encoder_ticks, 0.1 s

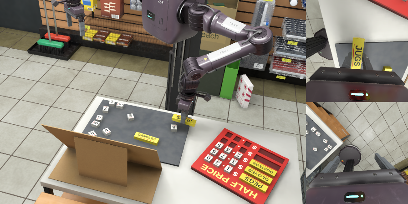R joints -39 143 53 107 -77 36 150, 462 -201 332, 0 0 -100, 0 -100 0, 110. L joints 76 101 -103 130 -67 -15 55, 260 383 67, 0 0 -100, 88 48 0, 31. Torso joints 775. Base. Camera 1156 1171 1084, -52 -59 -62, -77 63 5
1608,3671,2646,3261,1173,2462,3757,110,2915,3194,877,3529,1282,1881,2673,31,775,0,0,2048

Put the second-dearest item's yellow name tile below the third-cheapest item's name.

1609,3673,2645,3257,1172,2464,3754,110,2937,3295,864,3462,1290,1925,2482,21,773,0,0,2048
